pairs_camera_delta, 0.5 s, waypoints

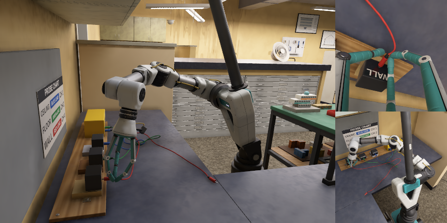R -175 222 786, -20 98 0, 30 6 -95, 10, tips 0 -23 199, 4 2 200, -6 2 201. Base. Camera 1223, 3 -96 -26

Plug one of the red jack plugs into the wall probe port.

position x=+0 y=+0 z=+2 rotation rx=-0.1 ry=+0.3 rz=+0.0 grip=-8 thumb thumb_x=+0 thumb_y=+9 thumb_z=-1 index index_x=-9 index_y=-5 index_z=-3 middle middle_x=+11 middle_y=-5 middle_z=-3 | base forward=+0 left=+0 turn_left=+0.0
